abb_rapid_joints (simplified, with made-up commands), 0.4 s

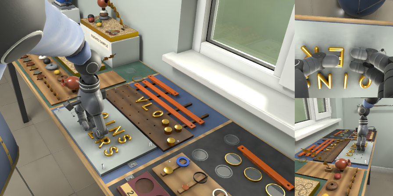R joints 139 16 -110 131 -51 32 86, 471 61 5, -2 5 -100, -53 84 6, 20, tips 0 -20 151, 15 23 160, -15 22 160. Torso joints 338. Base. Camera 596 -679 623, 6 83 -55, 100 -6 2
MoveAbsJ [138.8,16.5,-109.8,130.7,-51.2,32.0,85.7], v10, fine, tool0;
g_MoveTo 20.0;
Set_thumb [0.0,-20.0,151.5];
Set_index [15.2,22.6,159.8];
Set_middle [-15.2,22.4,160.5];
Set_torso [337.7];
Set_base [0.0,0.0,0.0];

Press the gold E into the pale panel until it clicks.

MoveAbsJ [137.8,16.6,-110.2,130.8,-50.6,31.3,85.6], v10, fine, tool0;
g_MoveTo 31.4;
Set_thumb [0.0,-30.9,164.8];
Set_index [15.2,24.6,160.8];
Set_middle [-15.2,24.4,160.4];
Set_torso [336.0];
Set_base [0.1,0.1,0.0];
